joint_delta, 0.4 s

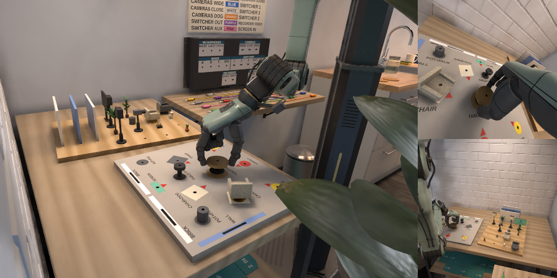R joints -84 5 101 -32 -85 57, 230 481 55, 2 1 -100, 91 41 2, 36, tips 19 19 149, 20 93 150, 8 54 76, -13 51 67. Torso joints 763. Base. Camera 60 1111 397, 27 -88 -40, -95 -32 5

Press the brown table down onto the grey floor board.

R500500500500500500506t501496500i500505500m500498509r500498506 B500500500
